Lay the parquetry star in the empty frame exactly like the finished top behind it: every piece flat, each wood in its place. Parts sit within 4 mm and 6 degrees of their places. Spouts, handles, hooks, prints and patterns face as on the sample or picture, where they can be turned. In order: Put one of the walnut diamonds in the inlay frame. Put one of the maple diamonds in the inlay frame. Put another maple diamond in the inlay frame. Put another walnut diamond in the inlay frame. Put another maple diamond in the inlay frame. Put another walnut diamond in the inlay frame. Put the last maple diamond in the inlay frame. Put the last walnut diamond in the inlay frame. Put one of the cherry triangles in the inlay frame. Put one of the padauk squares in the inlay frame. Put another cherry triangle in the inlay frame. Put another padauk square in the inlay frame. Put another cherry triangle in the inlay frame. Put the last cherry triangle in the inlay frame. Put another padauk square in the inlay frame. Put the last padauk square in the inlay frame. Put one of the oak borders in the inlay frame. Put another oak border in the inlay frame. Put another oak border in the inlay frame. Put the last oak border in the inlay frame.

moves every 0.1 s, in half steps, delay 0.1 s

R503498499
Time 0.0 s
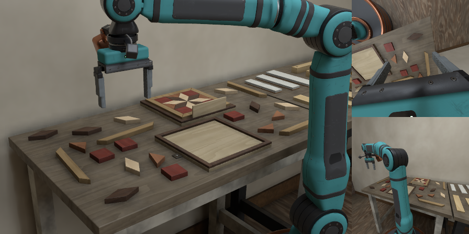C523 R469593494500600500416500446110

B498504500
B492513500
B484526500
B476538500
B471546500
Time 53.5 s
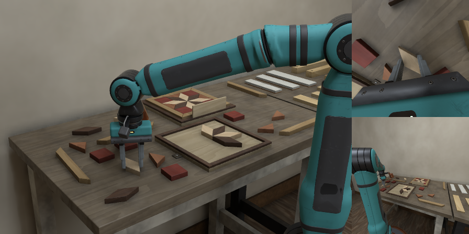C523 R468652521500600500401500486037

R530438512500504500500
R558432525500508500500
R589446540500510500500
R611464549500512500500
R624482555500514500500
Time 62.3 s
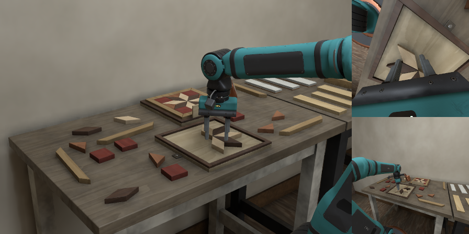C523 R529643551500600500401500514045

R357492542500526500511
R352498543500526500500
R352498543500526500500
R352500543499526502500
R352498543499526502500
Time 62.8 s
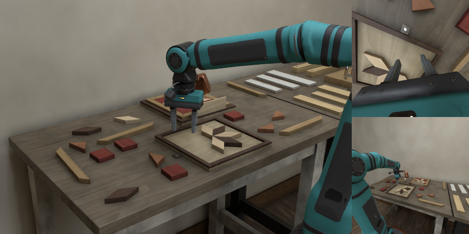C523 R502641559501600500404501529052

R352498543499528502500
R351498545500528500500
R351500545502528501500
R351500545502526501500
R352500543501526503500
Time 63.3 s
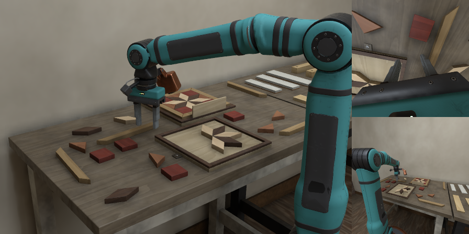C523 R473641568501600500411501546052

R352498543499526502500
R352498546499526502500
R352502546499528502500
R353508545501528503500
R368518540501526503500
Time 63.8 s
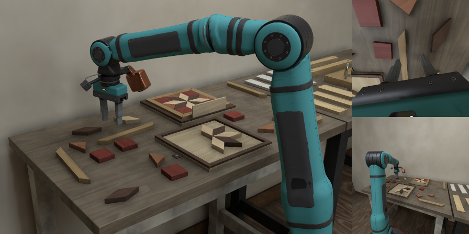C523 R447641576501600500420501560052

R391528533502524501500
R427528522500518500500
R459520512500512500500
hold
hold
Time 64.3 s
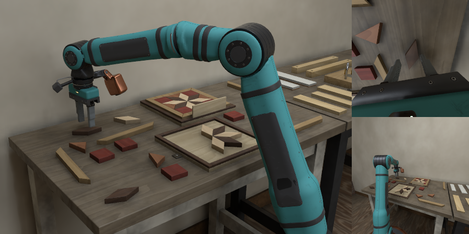C523 R424646583501600500431501572052

hold
hold
R503512499
R503528499
R503536499
R502536501
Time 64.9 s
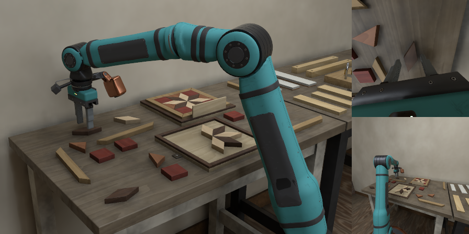C523 R423648583501600500432500573052

R503526499
hold
R503506499
hold
hold
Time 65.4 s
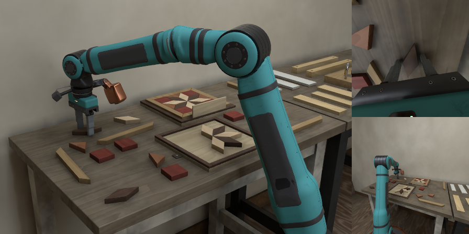C523 R423653583501600500432500573052

R503498499499502502460
R503496499499502502460
R503496499500500500460
hold
hold
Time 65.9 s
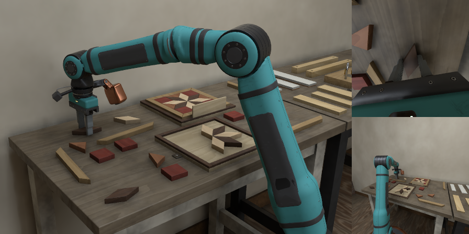C523 R423654583500600500432500573037

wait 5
R504496500
hold
hold
R503496499
hold
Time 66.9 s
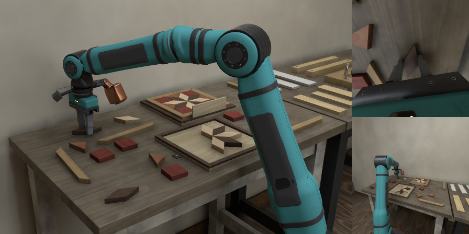C523 R423654583501600500432500573037

hold
R503476499
R508458498501502503500
R532438494501510503500
R563432490500518500500
R597444485500528500500
R623462481500532500500
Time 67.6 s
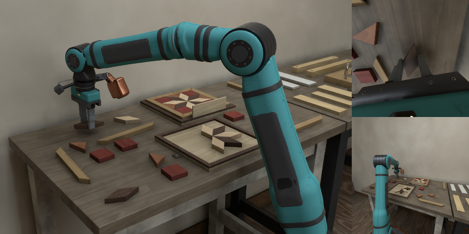C523 R427647583500600500435500576037

R639480479500536500500
R644490478500536500500
R647496477498538499500
R647498477499538497500
R649498478499538497500
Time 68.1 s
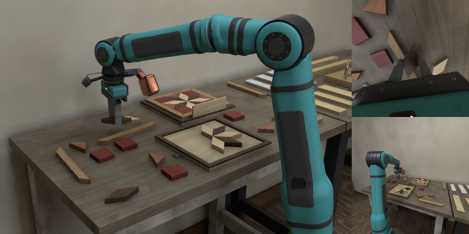C523 R452642579499600500454500589037

R647496477501536498500
R647496477500536500500
R647498477500536500500
R647498477500538500500
R647498477501538498500
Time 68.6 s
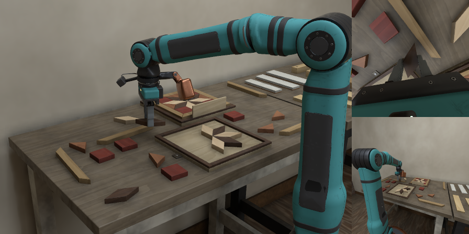C523 R480642575499600500477500597037

R647500477501538498500
R644504478499536497500
R626508480498534499500
R601512483498532499500
R564510488
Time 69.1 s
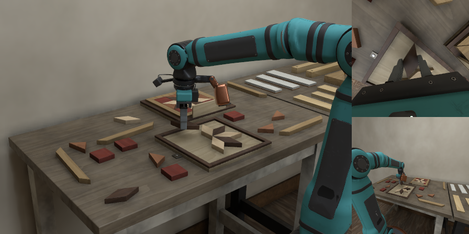C523 R505643571499600500500500600037

R535506494501512498500
hold
hold
hold
hold
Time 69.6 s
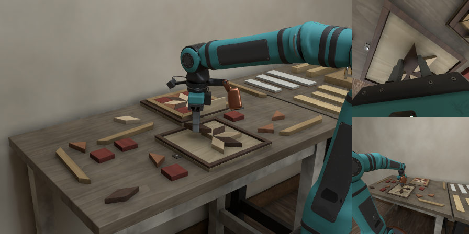C523 R515644570500600500512500599037

hold
hold
R501500498
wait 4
R498512499
R498524499
R501530498
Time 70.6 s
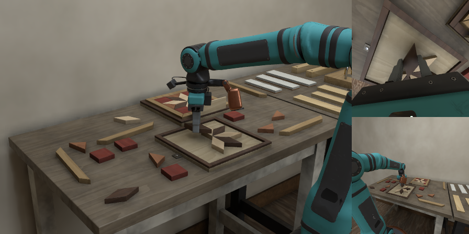C523 R515645570500600500512500599037

R506528499500500500507
R506520499
R506514499
hold
R503502499
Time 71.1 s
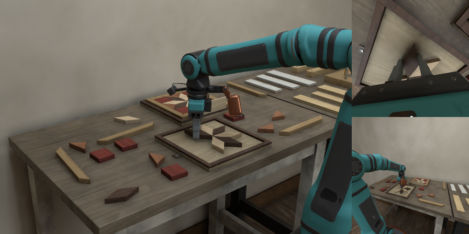C523 R516650570500600500512500599038

hold
hold
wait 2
R501498498500500500510
hold
R501480498
